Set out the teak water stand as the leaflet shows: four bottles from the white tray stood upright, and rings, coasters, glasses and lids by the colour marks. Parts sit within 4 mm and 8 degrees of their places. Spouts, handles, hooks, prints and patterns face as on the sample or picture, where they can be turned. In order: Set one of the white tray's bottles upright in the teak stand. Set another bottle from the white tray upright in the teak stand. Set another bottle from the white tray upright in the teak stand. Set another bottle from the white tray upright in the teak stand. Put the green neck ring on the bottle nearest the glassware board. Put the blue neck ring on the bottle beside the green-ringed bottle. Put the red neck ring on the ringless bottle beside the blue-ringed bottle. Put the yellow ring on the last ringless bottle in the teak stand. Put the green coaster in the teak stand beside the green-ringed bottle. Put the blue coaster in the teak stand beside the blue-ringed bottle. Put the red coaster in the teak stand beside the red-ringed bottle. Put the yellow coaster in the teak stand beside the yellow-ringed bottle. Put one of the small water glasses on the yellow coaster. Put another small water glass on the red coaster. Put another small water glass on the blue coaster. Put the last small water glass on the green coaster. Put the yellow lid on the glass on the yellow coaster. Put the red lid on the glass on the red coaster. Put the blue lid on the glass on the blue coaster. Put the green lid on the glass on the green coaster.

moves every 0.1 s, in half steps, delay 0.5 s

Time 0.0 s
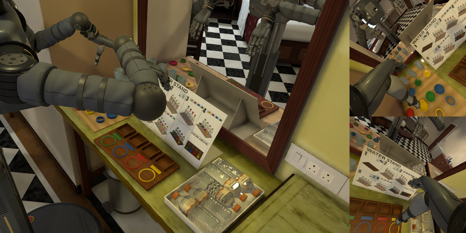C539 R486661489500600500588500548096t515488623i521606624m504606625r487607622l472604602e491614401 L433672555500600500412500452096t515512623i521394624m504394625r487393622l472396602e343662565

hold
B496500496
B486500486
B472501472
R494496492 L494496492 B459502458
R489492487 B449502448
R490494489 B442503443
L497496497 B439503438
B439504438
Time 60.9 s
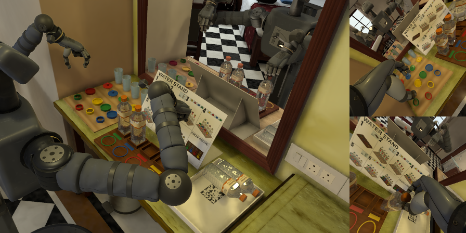C539 R509683467499600500570500572012t516528624i516565625m507545563r490543557l478541551e511660375 L398675549500600500406500465052t515487624i524420625m506419625r490460566l478461560e319683539

R475496519
R481498512
R488498505
R495496503
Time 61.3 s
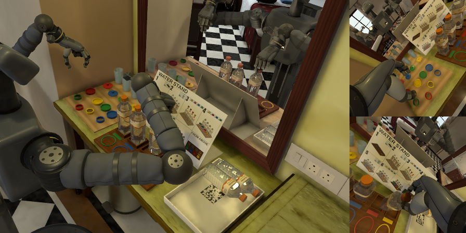C539 R495683478500600500569500572012t516528624i516565625m507545563r490543557l478541551e512657389 L398675549500600500406500465052t515487624i524420625m506419625r490460566l478461560e320684540

R498496500
hold
hold
hold
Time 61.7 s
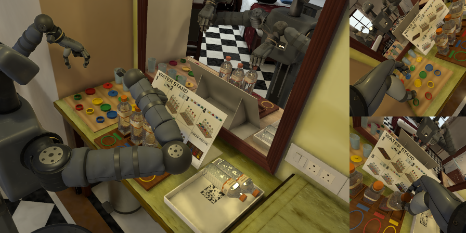C539 R489683482500600500569500572012t516528624i516565625m507545563r490543557l478541551e511656396 L398675549500600500406500465052t515487624i524420625m506419625r490460566l478461560e320684540

hold
hold
hold
hold
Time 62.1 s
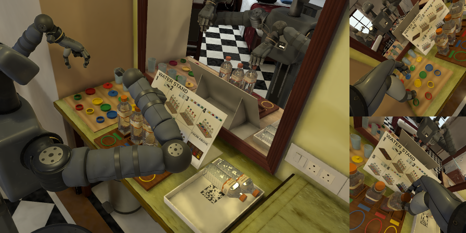C539 R489683482500600500569500572012t516528624i516565625m507545563r490543557l478541551e511656397 L398675549500600500406500465052t515487624i524420625m506419625r490460566l478461560e320684540

hold
hold
hold
R500500500500504500500
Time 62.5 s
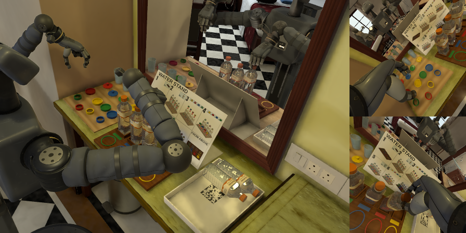C539 R489683482499600500569500572012t516528624i516565625m507545563r490543557l478541551e511656397 L398675549500600500406500465052t515487624i524420625m506419625r490460566l478461560e320684540

R502504499500506500500
R502512499500506500500
R500518498500506500500
R498516500500506500500
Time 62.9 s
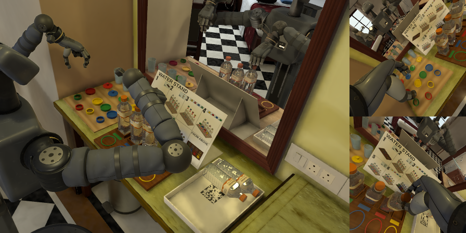C539 R489683482499600500569500572012t516528624i516565625m507545563r490543557l478541551e511656397 L398675549500600500406500465052t515487624i524420625m506419625r490460566l478461560e320684540

R498512501
R495506503
R495502503
R495500503
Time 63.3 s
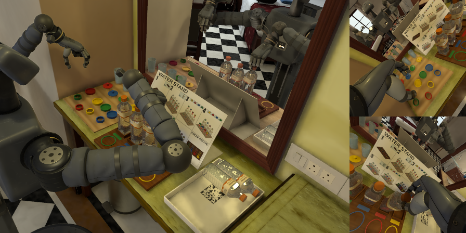C539 R489685482500600500572500570012t516528624i516565625m507545563r490543557l478541551e511657397 L398675549500600500406500465052t515487624i524420625m506419625r490460566l478461560e320684540

hold
hold
R500498498
hold
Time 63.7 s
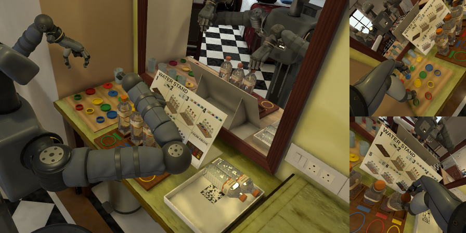C539 R489689483499600500574500568012t516528624i516565625m507545563r490543557l478541551e511658398 L398675549500600500406500465052t515487624i524420625m506419625r490460566l478461560e320684540

R503498497
hold
R501498496
R501498496
